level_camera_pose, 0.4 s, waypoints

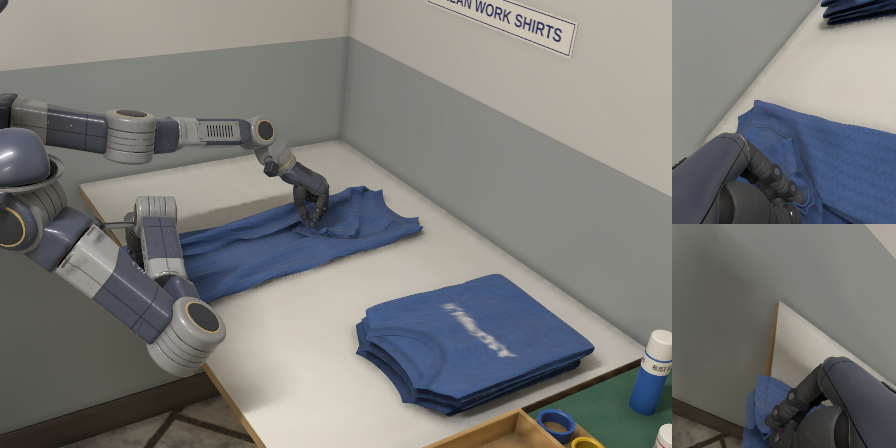R -344 854 1401, -9 97 22, -35 -24 90, 0, tips 14 40 125, 24 49 125, 6 50 125, -10 43 56, -22 42 51. L 2 849 1587, 7 100 1, -99 7 -10, 0, tips 15 -39 125, 24 -49 125, 6 -49 126, -10 -43 56, -22 -42 51. Base. Camera 1692, 3 47 88, 100 -7 0
R414713600491597522465476590000t500500500i500500500m500500500r500500500l500500500 L501712647507600501401507490000t500500500i500500500m500500500r500500500l500500500 B500500500

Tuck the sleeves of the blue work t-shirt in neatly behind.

R413715601491597522465476590000t507540478i494480490m499482489r499500501l501499500 L500714647504600501401504487000t505460478i492520489m497520487
